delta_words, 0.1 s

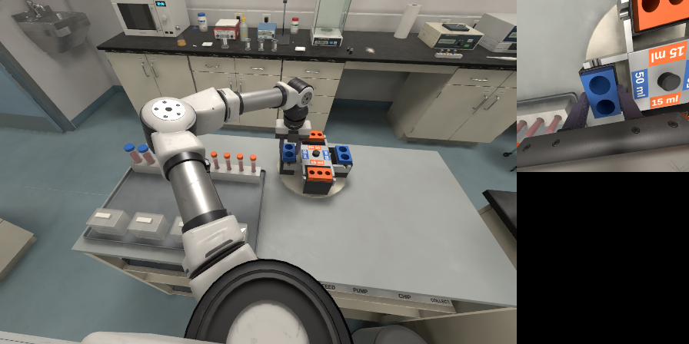R 113 509 529, 0 100 0, 100 0 -7, 46. Base. Head 6 50. Camera 611, 0 77 64, 100 0 0

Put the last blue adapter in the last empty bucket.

R down 1 tipaway 0 open 12 B500500500
